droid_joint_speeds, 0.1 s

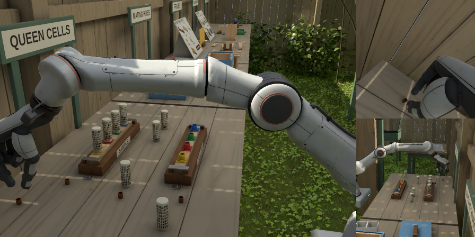R joints -10 44 44 -24 63 -6, 877 149 64, 4 -1 -100, 100 3 4, 5, tips 21 47 176, 22 86 178, 9 62 106, -14 57 94, -30 56 85. Torso joints 301. Camera 365 719 471, 21 -91 -36, -97 -23 0

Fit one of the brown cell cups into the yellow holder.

[-0.02, 0.08, -0.07, -0.02, -0.01, 0.03, 0.96, 0.000, 0.000, 0.000, 0.000, 0.000, 0.000, 0.000, 0.000, 0.000, 0.000, 0.000, 0.000, 0.000, 0.000, 0.000, 0.000]
